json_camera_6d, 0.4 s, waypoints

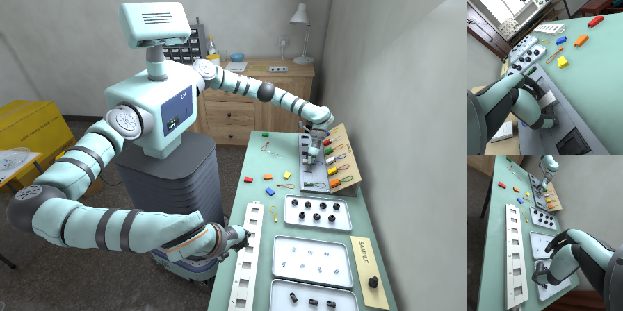R 1 229 561, 7 78 62, 82 -40 41, 15, tips 14 20 91, 14 59 91, 5 36 62. L 316 34 1017, -10 77 64, 21 -61 76, 14, tips 15 -20 90, 15 -56 92, 5 -38 53. Base. Camera 688, -6 -78 -62
{"right": {"position": [0.001, 0.229, 0.561], "rotation": [-0.571, -0.476, 0.669, 0.818, -0.400, 0.414], "gripper": 0.015, "thumb": [0.014, 0.020, 0.091], "index": [0.014, 0.059, 0.091], "middle": [0.005, 0.036, 0.062]}, "left": {"position": [0.316, 0.034, 1.017], "rotation": [-0.973, -0.206, 0.101, 0.208, -0.610, 0.764], "gripper": 0.014, "thumb": [0.015, -0.020, 0.090], "index": [0.015, -0.056, 0.092], "middle": [0.005, -0.038, 0.053]}, "base": [0.000, 0.000, 0.000]}

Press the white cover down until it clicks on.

{"right": {"position": [0.001, 0.229, 0.561], "rotation": [-0.571, -0.476, 0.669, 0.818, -0.400, 0.414], "gripper": 0.015, "thumb": [0.014, 0.019, 0.091], "index": [0.014, 0.059, 0.091], "middle": [0.005, 0.036, 0.062]}, "left": {"position": [0.316, 0.033, 1.015], "rotation": [-0.973, -0.205, 0.101, 0.208, -0.610, 0.764], "gripper": 0.017, "thumb": [0.014, -0.018, 0.090], "index": [0.014, -0.061, 0.091], "middle": [0.005, -0.037, 0.062]}, "base": [0.000, 0.000, 0.000]}
